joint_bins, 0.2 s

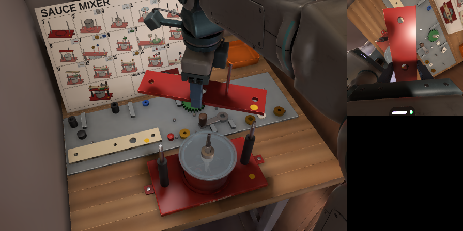R joints 1 -1 -2 105 -1 74 -53, 444 -22 1146, 3 -1 -100, 77 -64 3, 60. Torso joints 488. Camera 60 196 1599, 59 -24 -77, -42 -91 -4

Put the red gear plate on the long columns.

126 118 127 143 128 126 76 115 128
